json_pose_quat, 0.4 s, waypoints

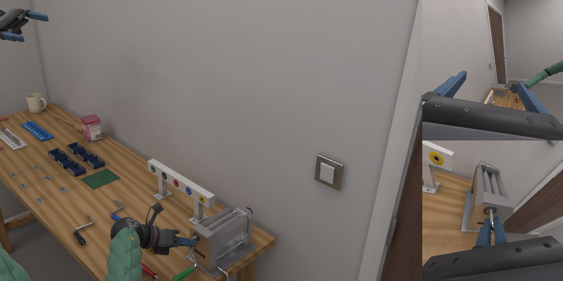R 668 -314 107, 83 -32 -46, 0 -82 57, 9. L 562 324 660, 38 -92 -7, -87 -33 -36, 110. Camera 25 -1072 960, 62 64 -45, 72 -69 0
{"right": {"position": [0.668, -0.314, 0.107], "rotation": [0.266, 0.841, 0.142, 0.449], "gripper": 0.009}, "left": {"position": [0.562, 0.324, 0.660], "rotation": [0.270, 0.523, -0.512, 0.626], "gripper": 0.110}}

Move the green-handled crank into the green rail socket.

{"right": {"position": [0.668, -0.315, 0.108], "rotation": [0.266, 0.841, 0.142, 0.448], "gripper": 0.000}, "left": {"rotation": [0.270, 0.522, -0.512, 0.626]}}
